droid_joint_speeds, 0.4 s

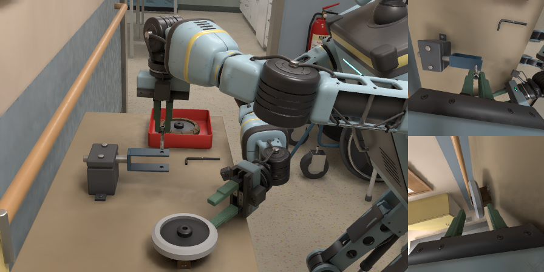R joints 85 0 -96 92 -25 -51 -2, 492 228 54, 71 69 -14, -9 -11 -99, 50. L joints 122 9 -85 62 91 -97 139, 603 52 160, 1 1 -100, -100 8 -1, 12. Torso joints 406. Base. Camera 588 984 580, -8 -90 -43, -100 6 6

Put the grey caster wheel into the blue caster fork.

[-0.01, -0.09, 0.03, -0.19, -0.04, 0.13, 0.05, 0.55, 0.00, 0.00, 0.00, 0.00, 0.00, 0.00, 0.00, 1.00, 0.000, 0.000, 0.000, 0.000]
